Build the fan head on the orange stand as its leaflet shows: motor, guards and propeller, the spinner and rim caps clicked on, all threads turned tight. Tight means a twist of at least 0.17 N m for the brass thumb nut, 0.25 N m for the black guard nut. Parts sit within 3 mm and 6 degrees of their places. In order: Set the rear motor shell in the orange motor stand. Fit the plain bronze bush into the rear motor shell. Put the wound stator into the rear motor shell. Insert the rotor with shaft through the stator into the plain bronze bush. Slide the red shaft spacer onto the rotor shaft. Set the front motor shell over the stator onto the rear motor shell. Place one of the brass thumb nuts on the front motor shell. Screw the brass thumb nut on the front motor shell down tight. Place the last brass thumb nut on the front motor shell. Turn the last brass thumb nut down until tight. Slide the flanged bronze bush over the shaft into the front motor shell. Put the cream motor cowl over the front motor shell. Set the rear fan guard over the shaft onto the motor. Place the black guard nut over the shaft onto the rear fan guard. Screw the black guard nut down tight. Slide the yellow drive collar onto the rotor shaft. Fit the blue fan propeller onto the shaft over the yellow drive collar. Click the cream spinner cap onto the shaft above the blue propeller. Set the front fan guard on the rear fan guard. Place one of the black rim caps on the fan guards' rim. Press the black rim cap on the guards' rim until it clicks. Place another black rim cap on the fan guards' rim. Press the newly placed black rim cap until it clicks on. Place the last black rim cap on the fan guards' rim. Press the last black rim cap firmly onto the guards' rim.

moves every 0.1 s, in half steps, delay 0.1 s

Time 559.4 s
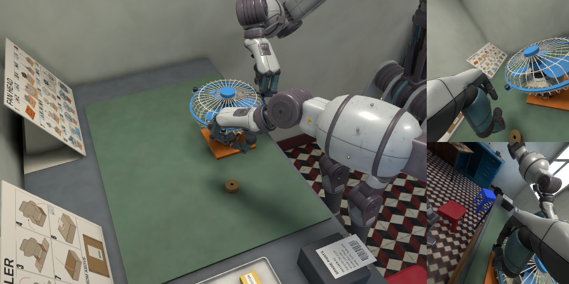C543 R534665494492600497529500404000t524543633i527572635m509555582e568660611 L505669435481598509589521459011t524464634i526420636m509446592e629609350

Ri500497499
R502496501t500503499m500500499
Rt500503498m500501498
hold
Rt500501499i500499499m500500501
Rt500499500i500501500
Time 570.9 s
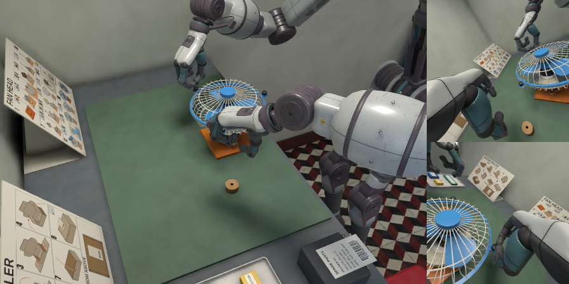C543 R478664504506600494431500428000t524546633i528569635m509555584e561661601 L506658423481598509589521460026t524474634i525409635m509446592e635600345

Rm499500507
hold
hold
Rt500499500m500500501
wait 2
R503508499
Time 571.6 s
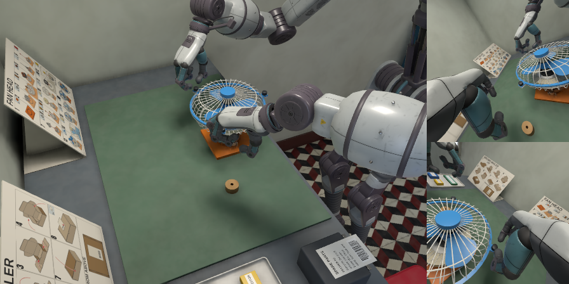C543 R479664504506600494431500428009t524537633i526580636m508554593e561661601 L506659423481598509589521460026t524474634i525409635m509446592e635600345

R503516499
R503522499
R500518500
R500512500
hold
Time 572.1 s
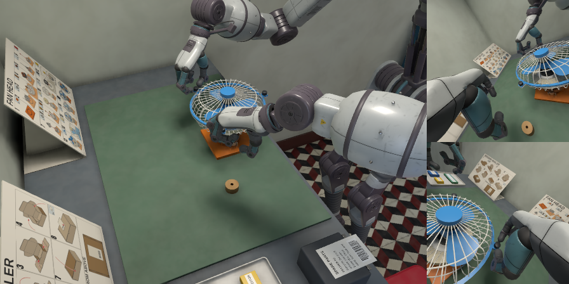C543 R479668503506600494431500428009t524537633i526580636m508554593e563662601 L506659423481598509589521460026t524474634i525409635m509446592e635600345

hold
Rt500502500i500498500
Rt500505500i500495500
hold
Rt500504500i501495500
Ri501495500
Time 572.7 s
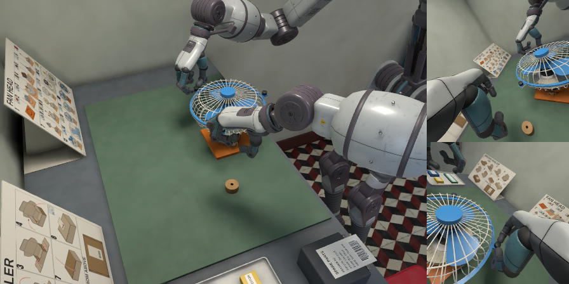C543 R479668503506600494431500428003t524541633i526575636m508554593e563662601 L506659423481598509589521460026t524474634i525409635m509446592e635600345

Rt500498500i500499500
Rt500500498i500498498m500500499
Rt500502498i500496497m500500496
R500498500
R502492501t501504499i501495498m500500496
R502488501m500500496e498500495
R500488500i501495498m500500496
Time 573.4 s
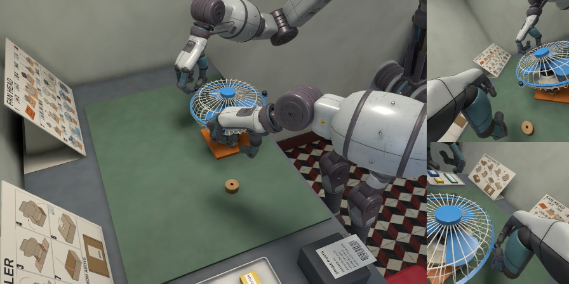C543 R479668503506600494431500428003t524541633i527574635m508554589e563662601 L506659423481598509589521460026t524474634i525409635m509446592e635600345

Rm500500496
Rt500504499i500496499m500500496
Rt500504498m500500496
Rt500505498m500500496
R500500500m500501497
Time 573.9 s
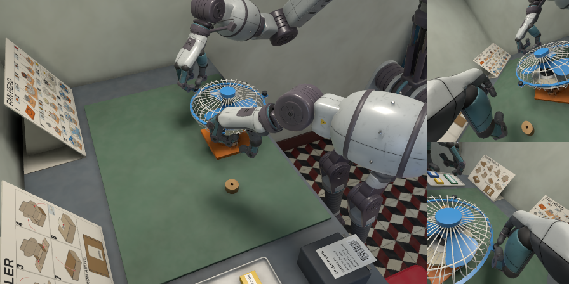C543 R479666503506600494431500428000t524542633i527571635m508554582e562662601 L506659423481598509589521460026t524474634i525409635m509446592e635600346

R500496500
Rm500501499
Rt501505498i501495498
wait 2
R500496500
hold
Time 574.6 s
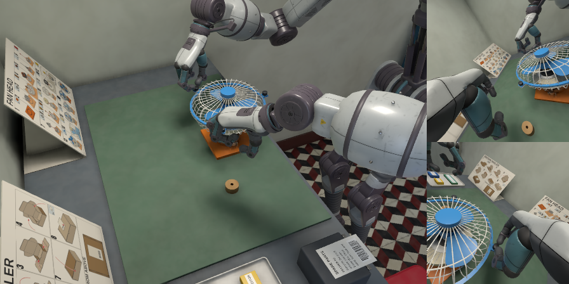C543 R479666503506600494431500428000t524543633i527571636m508556579e562662601 L506659423481598509589521460026t524474634i525409635m509446592e635600345

R500494500t501506497
R502496501
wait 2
R500498500
Rt501505498i501496498
Rt500502499i500499499
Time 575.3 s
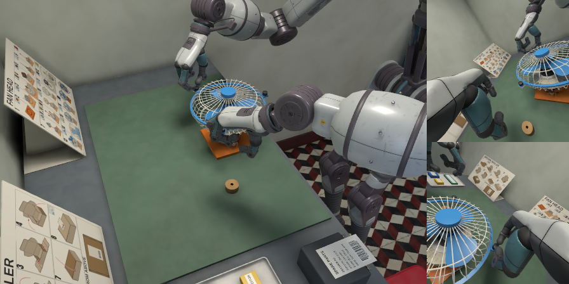C543 R479665504506600494431500428000t524543634i527571636m508556579e562662601 L506659423481598509589521460026t524474634i525409635m509446592e635600345

Rt500499500i500501500
hold
Rt500498500i500501500
Rt500498500i500501499
Rt500496500i499503499
Rt500494500i499509499m500499504
Ri499510499m500499508
Rt500497500i499506499m500498509
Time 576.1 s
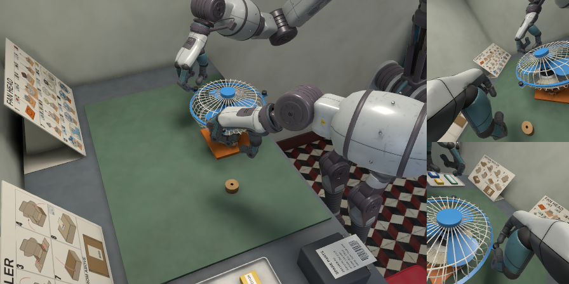C543 R479665503506600494431500428006t524539633i526576636m508555580e562662601 L506659423481598509589521460026t524474634i525409635m509446592e635600345

Ri500501500m500500508
Ri500498500m500500506
hold
hold
R500484500t500501500
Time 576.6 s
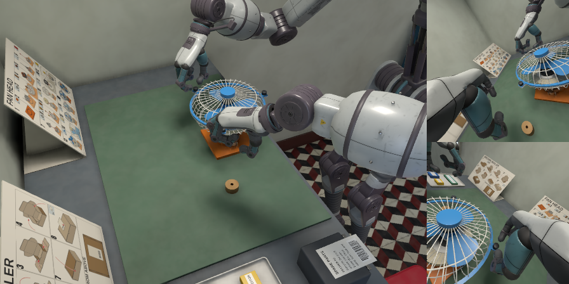C543 R479665503506600494431500428011t524536633i526581635m508554592e562662601 L506659423481598509589521460026t524474634i525409635m509446592e635600346

R499464502t500498500i500502500m500500501
R492440511t500494500i499506500
R484430521t500490502i499509500
R475428534t500492500i499508500
R471438541
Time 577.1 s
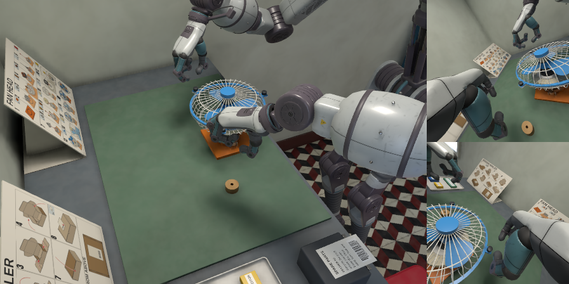C543 R477655506506600494431500428019t524530634i525586635m508554593e557658601 L506659423481598509589521460026t524474634i525409635m509446592e635600345

R472458540
R478476529
R489492517
hold
R500500500
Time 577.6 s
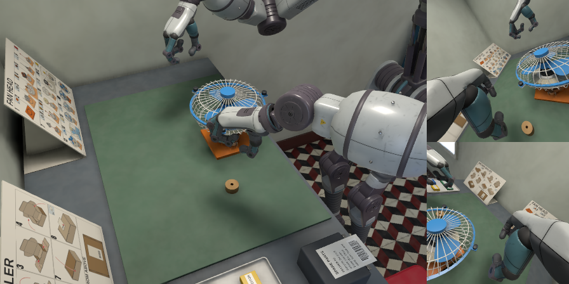C543 R472645514506600494431500428026t524526633i525591635m508554593e552653604 L506659423481598509589521460026t524474634i525409635m509446592e635600346

hold
hold
hold
hold
hold
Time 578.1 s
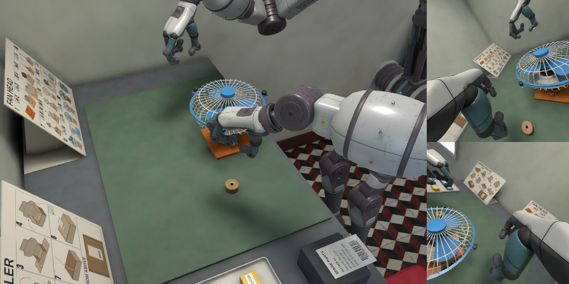C543 R472645514506600494431500428026t524526633i525591635m508554593e552653604 L506659423481598509589521460026t524474634i525409635m509446592e635600345

hold
hold
hold
hold
hold
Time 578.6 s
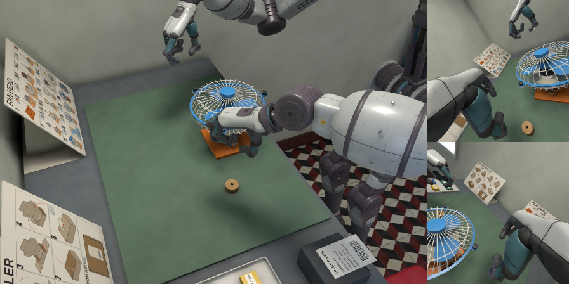C543 R472645514506600494431500428026t524526633i525591635m508554593e552653604 L506659423481598509589521460026t524474634i525409635m509446592e635600345

done
